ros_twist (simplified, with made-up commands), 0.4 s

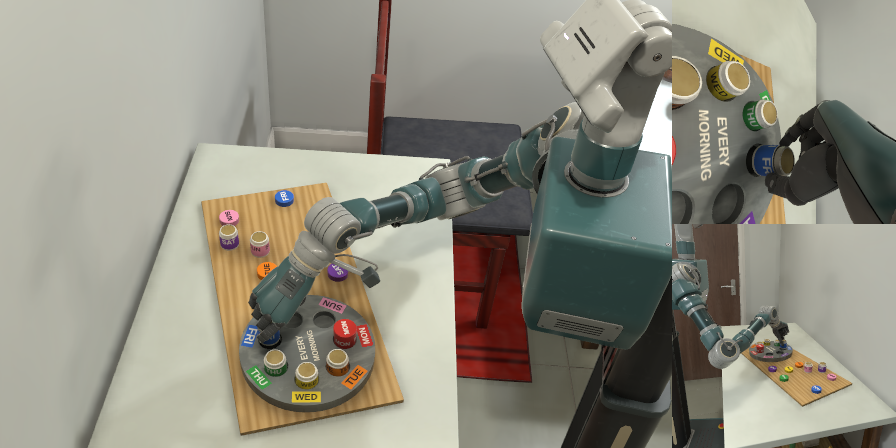R 503 38 72, 39 -8 -92, 22 98 0, 20, tips 15 22 124, 15 70 125, 6 45 63, -11 43 56, -22 42 51. Base. Camera 185 805 1110, 18 -70 -69, -96 -26 1

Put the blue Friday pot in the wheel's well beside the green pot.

twist: {linear: {x: -0.001, y: 0.001, z: -0.035}, angular: {x: 0.00, y: 0.00, z: 0.00}}
gripper: {position: 0.007}
thumb: {thumb_x: -0.002, thumb_y: -0.011, thumb_z: 0.001}
index: {index_x: -0.002, index_y: 0.009, index_z: 0.001}
middle: {middle_x: 0.000, middle_y: 0.000, middle_z: 0.000}
ring: {ring_x: 0.000, ring_y: 0.000, ring_z: 0.000}
little: {little_x: 0.000, little_y: 0.000, little_z: 0.000}
cmd_vel: {linear: {x: 0.000, y: 0.000}, angular: {z: 0.000}}
